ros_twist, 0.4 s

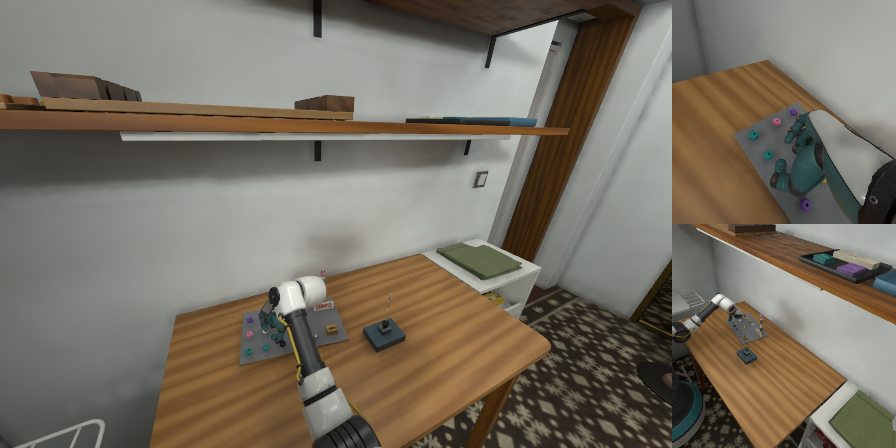R 625 -123 52, -8 24 -97, 95 30 -1, 15, tips 17 26 106, 17 68 108, 6 44 74, -10 40 66, -22 39 59. Base. Camera 106 -46 628, 80 -44 -40, -47 -88 3

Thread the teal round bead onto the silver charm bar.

twist: {linear: {x: 0.003, y: 0.003, z: -0.024}, angular: {x: 0.00, y: 0.00, z: 0.00}}
gripper: {position: 0.015}
thumb: {thumb_x: 0.000, thumb_y: 0.000, thumb_z: 0.000}
index: {index_x: 0.000, index_y: 0.000, index_z: 0.000}
middle: {middle_x: 0.000, middle_y: 0.000, middle_z: 0.000}
ring: {ring_x: 0.000, ring_y: 0.000, ring_z: 0.000}
little: {little_x: 0.000, little_y: 0.000, little_z: 0.000}
cmd_vel: {linear: {x: 0.000, y: 0.000}, angular: {z: 0.000}}
